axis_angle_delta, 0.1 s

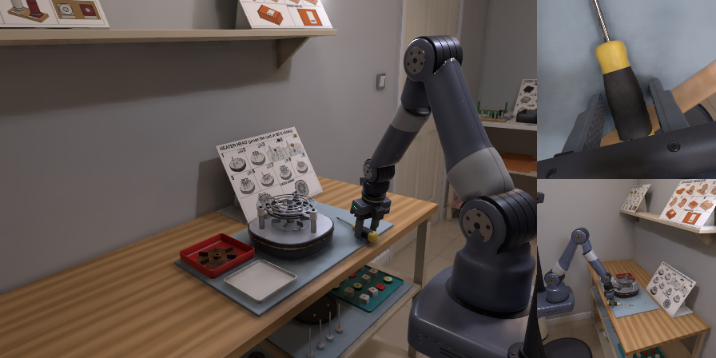R 446 -160 26, 21 -9 -97, -38 -93 0, 46. Base. Camera -108 803 571, 67 -67 -31, -72 -69 -5

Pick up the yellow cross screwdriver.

position: 0.3 -0.1 0.1; rotation: -0.42 -0.91 0.00 9.4
base: 0.0 0.0 0.0
